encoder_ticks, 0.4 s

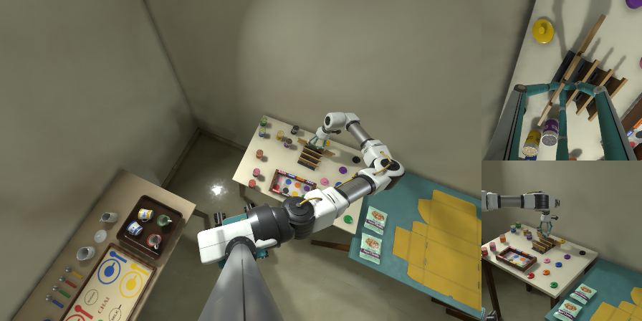R joints 60 84 -82 74 -87 67 32, 419 -617 64, 0 0 -100, -73 68 0, 4, tips 0 -10 199, 6 5 198, -5 6 198. Torso joints 443. Base. Camera 34 -28 1142, 35 -8 -93, -25 -97 -1
2726,2999,1111,2885,1057,2807,2414,4,0,-10,199,6,5,198,-5,6,198,443,0,0,2048

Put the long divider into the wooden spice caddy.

2749,3098,1147,3092,1012,2874,2525,0,0,2,195,1,-5,195,-2,-5,195,443,0,0,2048
